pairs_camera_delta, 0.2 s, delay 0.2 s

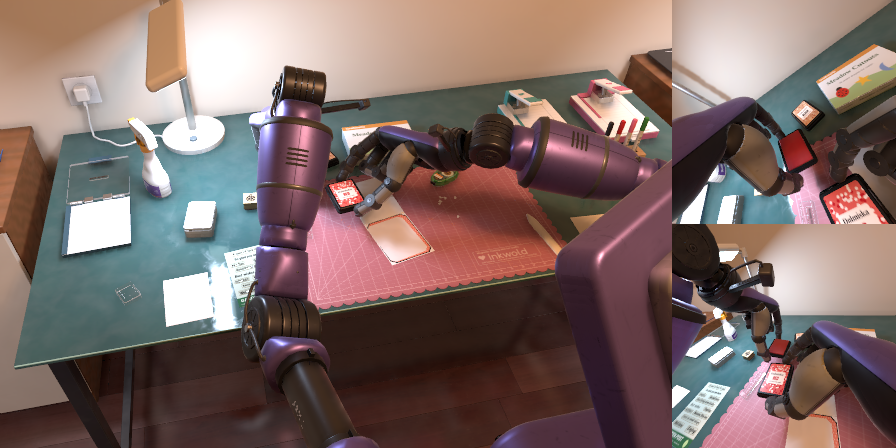R 40 -78 1368, -69 66 31, -33 -66 67, 60, tips 26 23 217, 27 140 219, 11 79 110, -18 75 98, -38 73 89. L -97 -132 1467, -1 76 65, 35 61 -71, 63, tips 26 -21 218, 26 -141 219, 11 -79 109, -18 -75 98, -39 -73 89. Camera 967, -1 -73 -68

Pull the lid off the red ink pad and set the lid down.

R: position x=+0 y=+77 z=-61 rotation rx=+0.1 ry=+1.2 rz=-4.1 grip=-15 thumb thumb_x=+2 thumb_y=+19 thumb_z=-2 index index_x=+1 index_y=-20 index_z=-2 middle middle_x=+0 middle_y=+0 middle_z=+0 ring ring_x=+0 ring_y=+1 ring_z=+0 little little_x=+1 little_y=+0 little_z=+0 | L: position x=-83 y=-35 z=+31 rotation rx=-0.4 ry=-4.5 rz=+4.7 grip=-15 thumb thumb_x=+1 thumb_y=-15 thumb_z=-1 index index_x=+1 index_y=+14 index_z=-1 middle middle_x=+0 middle_y=+1 middle_z=+1 ring ring_x=+0 ring_y=-1 ring_z=+0 little little_x=+1 little_y=+0 little_z=+0
